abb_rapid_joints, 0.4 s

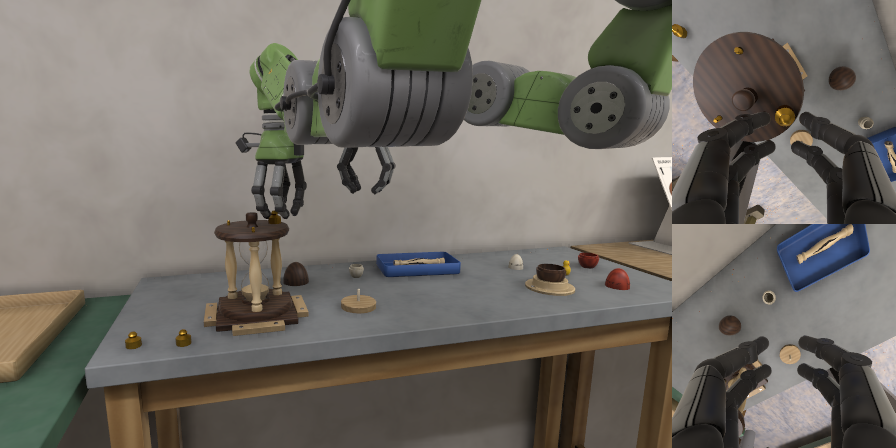R joints -2 15 73 25 121 147 -92, 592 -175 227, 0 1 -100, -82 -58 0, 32, tips 19 -24 146, 18 24 146, -18 24 146, -18 -23 146. L joints -18 25 53 34 57 -144 -165, 597 32 197, 0 0 -100, 50 -86 0, 31, tips 19 24 146, 18 -23 146, -18 -17 145, -18 17 145. Torso joints 822. Base. Camera -131 440 334, 79 -58 -20, -60 -80 -1
T_ROB_R: MoveAbsJ [-2.4,15.2,72.9,24.5,120.7,147.5,-92.5], vmax, fine, tool0;
T_ROB_R: g_MoveTo 32.2;
T_ROB_R: Set_thumb [18.5,-23.9,146.3];
T_ROB_R: Set_index [18.4,24.3,146.0];
T_ROB_R: Set_middle [-18.4,23.5,146.4];
T_ROB_R: Set_ring [-18.4,-23.4,146.3];
T_ROB_L: MoveAbsJ [-17.8,24.7,52.6,33.9,57.4,-144.3,-164.7], vmax, fine, tool0;
T_ROB_L: g_MoveTo 31.2;
T_ROB_L: Set_thumb [19.1,24.3,146.1];
T_ROB_L: Set_index [18.4,-22.9,146.1];
T_ROB_L: Set_middle [-18.4,-17.4,144.9];
T_ROB_L: Set_ring [-18.4,16.8,144.9];
Set_torso [821.9];
Set_base [0.0,0.0,0.0];

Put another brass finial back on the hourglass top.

T_ROB_R: g_MoveTo 32.3;
T_ROB_R: Set_thumb [18.5,-24.6,146.4];
T_ROB_R: Set_index [18.4,24.2,146.0];
T_ROB_R: Set_middle [-18.4,23.0,146.3];
T_ROB_R: Set_ring [-18.4,-23.5,146.2];
T_ROB_L: MoveAbsJ [-15.2,23.9,58.7,30.6,61.1,-148.9,-161.4], vmax, fine, tool0;
T_ROB_L: g_MoveTo 39.5;
T_ROB_L: Set_thumb [18.9,27.9,146.1];
T_ROB_L: Set_index [18.4,-27.8,146.1];
T_ROB_L: Set_middle [-18.4,-27.4,146.3];
T_ROB_L: Set_ring [-18.4,27.8,146.3];
Set_base [0.1,0.0,0.0];
